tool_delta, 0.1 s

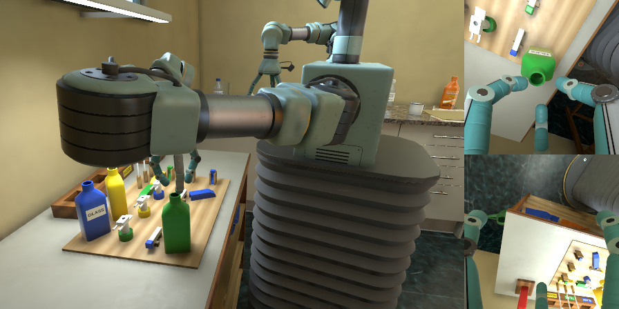R 154 181 1153, 0 100 0, -38 0 -93, 142, tips 0 -82 147, 71 41 147, -71 41 147. L -121 292 568, 0 100 0, 68 0 74, 41, tips 0 29 147, 25 -14 146, -25 -14 146. Base. Camera 494, 1 36 93, 100 -2 0

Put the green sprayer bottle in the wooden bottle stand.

R496500501500501500500 L504499501500500500501t500501501i500500500m500499500 B500500500
